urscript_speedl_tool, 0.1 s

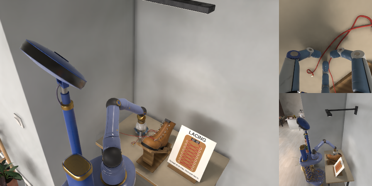R 43 1357 1330, 0 100 -1, 80 -1 -59, 27, tips 0 -21 133, 19 11 133, -18 11 133. Base. Camera 2174, 1 57 82, 100 -2 0

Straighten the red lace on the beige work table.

speedl(in_tool([0.000, 0.000, 0.000, 0.00, 0.00, 0.00]), a=5)
rq_move(207)
set_thumb([0.000, 0.000, 0.000])
set_index([0.000, 0.000, 0.000])
set_middle([0.000, 0.000, 0.000])
set_base([0.000, 0.000, 0.00])
